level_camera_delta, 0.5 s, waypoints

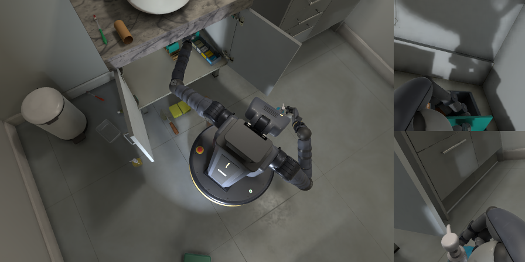R 545 1272 586, -64 57 51, 62 0 79, 10, tips 16 29 124, 15 64 126, 6 45 63, -10 43 56, -22 42 51. L -2 1323 1209, 59 57 58, 69 3 -73, 0, tips 17 -40 124, 24 -53 125, 6 -53 125, -10 -43 56, -22 -42 51. Base. Camera 1621, 1 94 33, 100 -1 0

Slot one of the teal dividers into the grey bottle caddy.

R500500500500500500490t500511497i502487496m500500500r500499500l500500500 L500510499498500500500t502474488i497514494m499514492r500500500l501501500 B500500500
